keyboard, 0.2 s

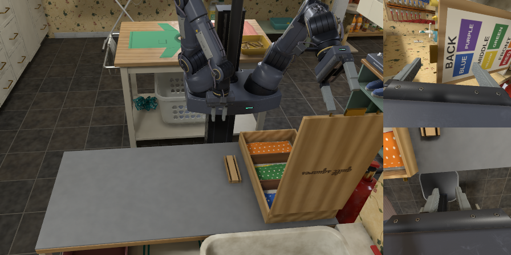R 130 814 1096, 0 100 0, -99 0 -12, 34. L 395 445 695, 10 50 -86, -6 86 50, 108. Base. Camera 946, 1 62 78, 100 -2 0

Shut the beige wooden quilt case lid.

L> d1 f2 s7 x5
